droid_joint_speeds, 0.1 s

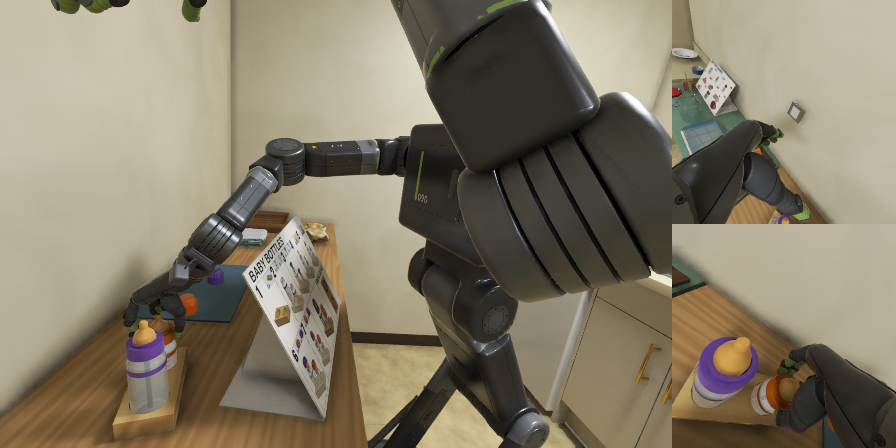R joints 85 10 -113 69 52 -63 96, 600 -50 919, 1 0 -100, 95 -31 1, 45, tips 5 15 123, 25 73 125, 7 78 125, -10 43 56, -22 42 51. L joints 87 35 -35 102 49 -103 107, 547 191 1404, 54 -61 -58, -69 -71 12, 96, tips 15 12 123, 21 -106 124, 4 -106 125, -13 -107 122, -28 -104 102. Torso joints 392. Base. Camera 474 530 1300, -33 -91 -26, -94 32 9

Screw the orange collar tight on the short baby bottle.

[0.06, 0.07, 0.01, 0.11, 0.02, 0.00, -0.09, 0.51, -0.001, -0.018, 0.003, 0.004, 0.019, 0.003, 0.000, 0.018, 0.004, 0.000, 0.000, 0.000, 0.000, 0.000, 0.000, 0.00, 0.01, 0.01, 0.01, 0.01, -0.01, 0.00, 0.00, 0.000, 0.000, 0.000, 0.000, 0.000, 0.000, 0.000, 0.000, 0.000, 0.000, 0.000, 0.000, 0.000, 0.000, 0.000, 0.000, 0.000, 0.000, 0.00]
